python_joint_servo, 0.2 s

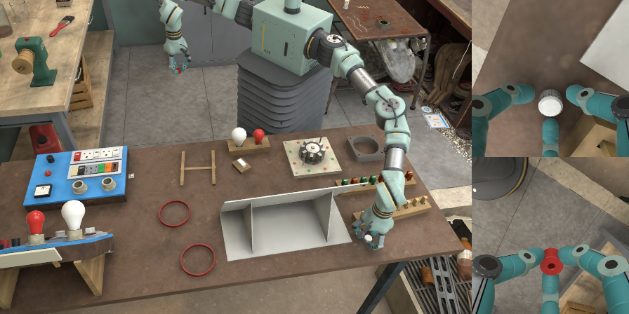R joints 119 60 -108 124 -109 106 -115, 390 -289 999, 0 0 -100, 79 -61 0, 17, tips 0 -15 146, 14 9 146, -15 9 146. L joints 89 69 -113 45 -98 86 -117, 430 693 819, 0 0 -100, 41 -91 0, 38, tips 0 27 147, 23 -13 146, -24 -13 146. Torso joints 323. Base. Camera 1207 814 1903, -50 -47 -73, -69 73 1
right.servo_j([2.069, 1.055, -1.886, 2.163, -1.896, 1.857, -2.006])
right.gripper.move(0.017)
right.move_thumb(0.000, -0.015, 0.146)
right.move_index(0.014, 0.009, 0.146)
right.move_middle(-0.015, 0.009, 0.146)
left.servo_j([1.549, 1.201, -1.975, 0.789, -1.703, 1.499, -2.040])
left.gripper.move(0.038)
left.move_thumb(0.000, 0.027, 0.147)
left.move_index(0.023, -0.013, 0.146)
left.move_middle(-0.024, -0.013, 0.146)
torso.move(0.323)
base.move(0.000, 0.000, 0.000)

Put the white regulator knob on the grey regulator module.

right.gripper.move(0.002)
right.move_thumb(0.001, -0.006, 0.142)
right.move_index(0.000, 0.000, 0.138)
right.move_middle(-0.004, 0.004, 0.141)
left.servo_j([1.547, 1.201, -1.974, 0.790, -1.702, 1.496, -2.039])
left.gripper.move(0.036)
left.move_thumb(0.000, 0.025, 0.147)
left.move_index(0.022, -0.013, 0.146)
left.move_middle(-0.023, -0.013, 0.146)
